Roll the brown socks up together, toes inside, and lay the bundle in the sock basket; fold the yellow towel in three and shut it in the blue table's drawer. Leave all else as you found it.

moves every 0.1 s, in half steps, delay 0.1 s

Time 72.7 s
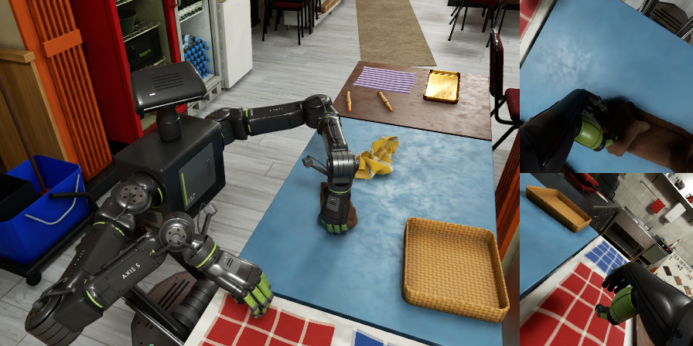C536 R493683390517598495594483471034t515522624i521571625m504571625r488572621l473574609e399675375 L554709483538577551545436562030t515477624i521432625m504432625r487432622l472431609e544654546

Lt500496500i500505500m500505500r500505500l500505500
Lt500495500i500505500m500505500r500505500l500505500
Lt500495500i500505500m500505500r500505500l500505500
Lt500495500i500505500m500505500r500505500l500505500
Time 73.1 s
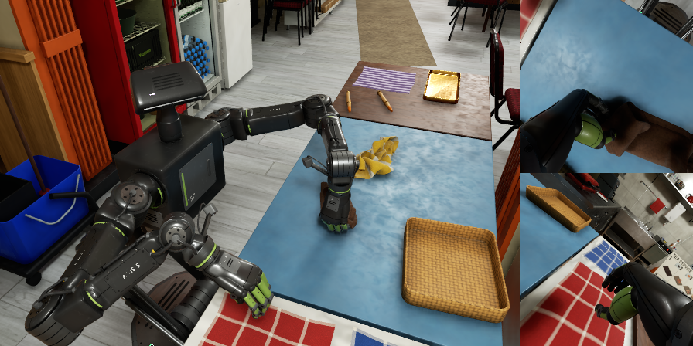C536 R493683390517598495594483471034t515522624i521571625m504571625r488572621l473574609e399675375 L554709483538577551545436562021t515473624i521437625m504437625r487437622l472436609e544654546

Lt499495500i500505500m500505500r500504500
Lt499495500
Lt500495500
Lt501491497i500505498m500502499r500506500l501505500
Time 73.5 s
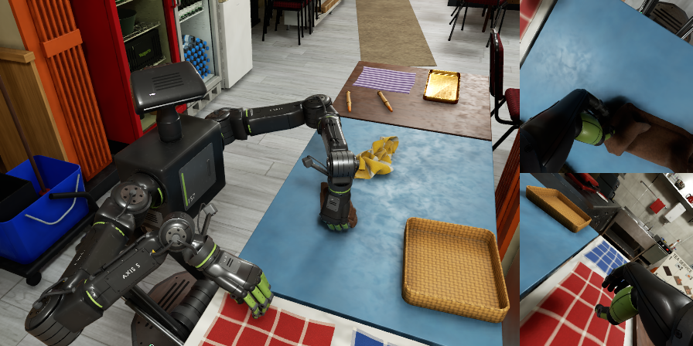C536 R493683390517598495594483471034t515522624i521571625m504571625r488572621l473574609e399675375 L554709483538577551545436562008t515466625i521443626m504443625r487443622l472441609e544654546

Lt503477491i499513495m500507497r500507500l501506500
Lt504471486i499517493m500509496
L498500501t503477490i499514495m500507498l500503500
L498502501t502481492i498513495m501504499
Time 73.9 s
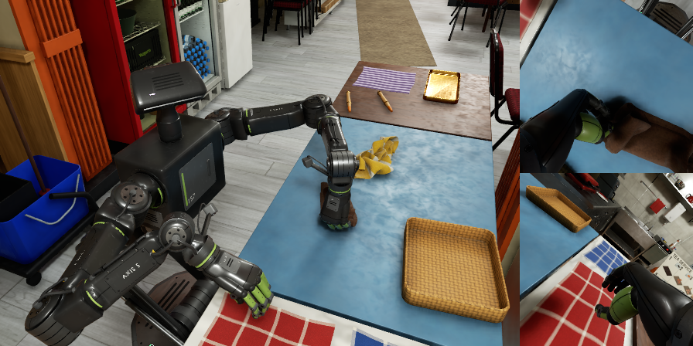C536 R493683390517598495594483471034t515522624i521571625m504571625r488572621l473574609e399675375 L554709483538577551545436562000t516458622i522444625m504446624r487449622l473447609e544654546

L498502501t502485494i498512496r500501500l500501500
L498502501t501490497i499510497r500502500l500502500
L498502501t501494498i499508497m500502499
L498502501t501496499i499507498m500502500
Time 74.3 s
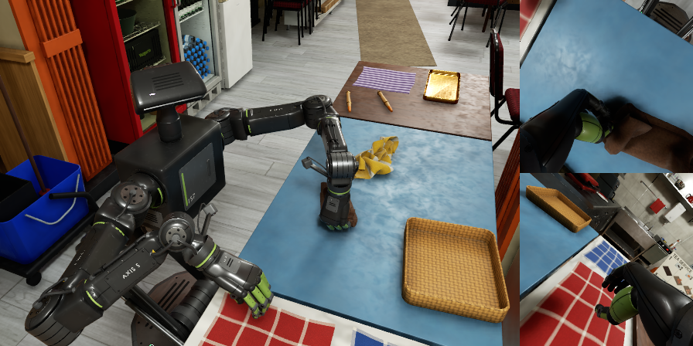C536 R493683390517598495594483471034t515522624i521571625m504571625r488572621l473574609e399675375 L553709483538577551545436562000t515459623i522445626m505446625r487450622l472448609e544654546

L498502501t500497499i499506498
L498504501t500499500i500505499m500501500
Lt500499500i499504499
L498502500t500499500r500501500l500501500
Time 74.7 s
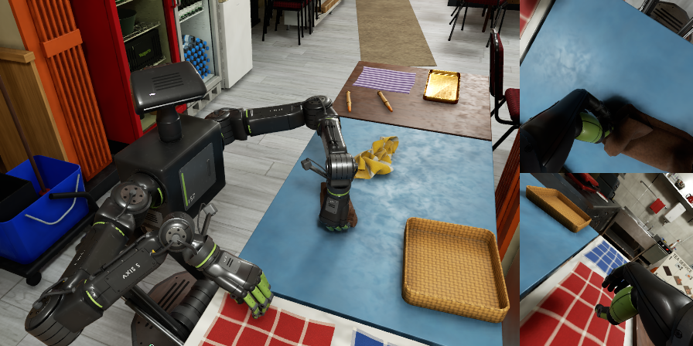C536 R493683390517598495594483471034t515522624i521571625m504571625r488572621l473574609e399675375 L553710483538577551545436562000t515460623i521445626m504447625r487451622l472449609e544655546

L498502500t500499500
L498504500
Lt501499500i500502499
L497498503498500501500
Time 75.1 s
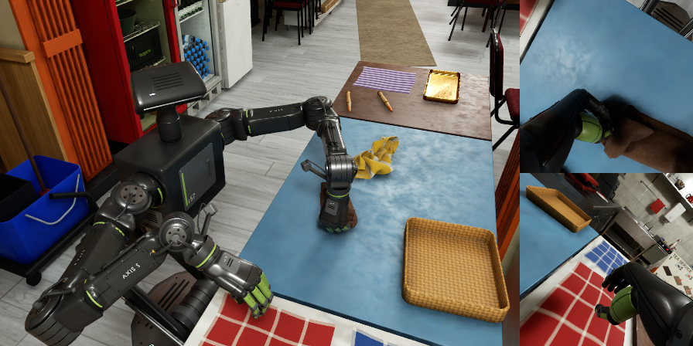C536 R493683390517598495594483471034t515522624i521571625m504571625r488572621l473574609e399675375 L553711482538577551545436562000t514462624i521446626m504447625r487452622l472450609e544655545

L500482508487496509500
L503464513475494516500
L508446527463488526500
L510438542453484531500t500499500
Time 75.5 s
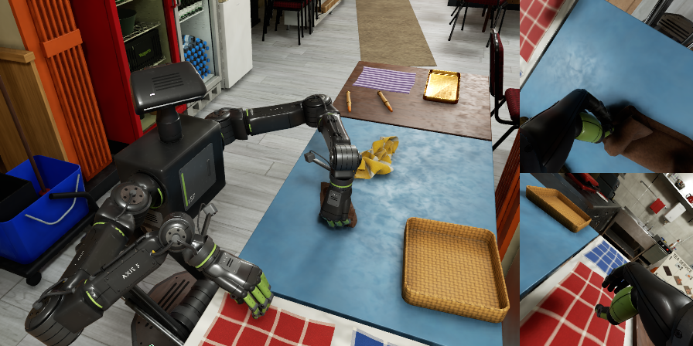C536 R493683390517598495594483471034t515522624i521571625m504571625r488572621l473574609e399675375 L553708483532584545548445569001t515462624i521446625m504447625r487452622l472450609e544656551

L514444559445478531500e482524628
Re498502500 L513458571443474529500e467532638
L512476575444474527500e454544635
L511494571442476525500e442550626
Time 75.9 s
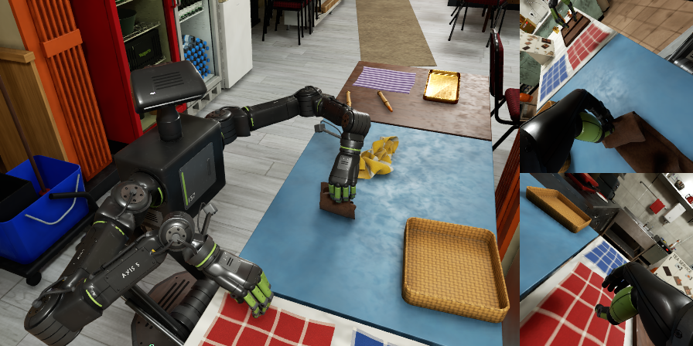C536 R493683391517598495594483471034t515522624i521571625m504571625r488572621l473574609e399675375 L555696495504600506541493591001t515462625i521447625m504447625r487452622l472450609e540661577

L510508560441476522500e434544615
L505522553441476520500
L502536548444478517500
L504546542449482514500
